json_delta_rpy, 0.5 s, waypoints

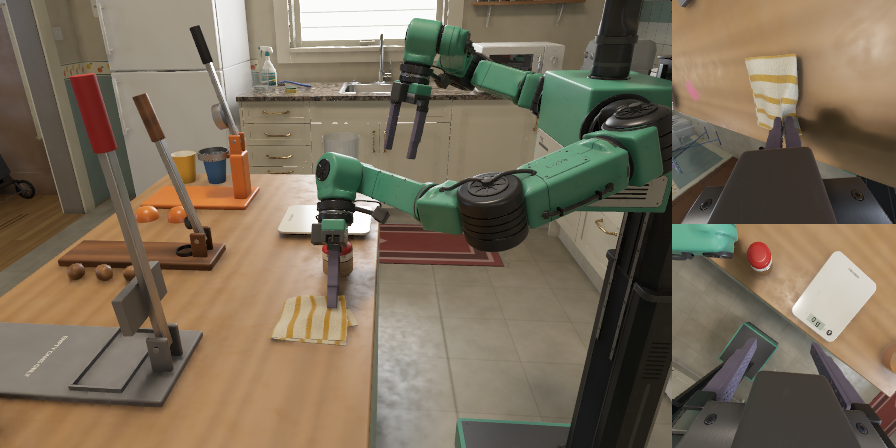R 417 -88 211, 18 11 -98, 53 -85 0, 80. L 533 235 28, 0 54 -84, 0 -84 -54, 4. Camera 445 932 485, 10 -91 -41, -99 -10 -2

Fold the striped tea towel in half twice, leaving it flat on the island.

{"right": {"position": {"x": 0.2, "y": -0.5, "z": -0.1}}, "left": {"position": {"x": 0.1, "y": -20.4, "z": 17.4}, "rotation": {"roll": 0.1, "pitch": 0.0, "yaw": 3.0}, "grip": 0.00}}
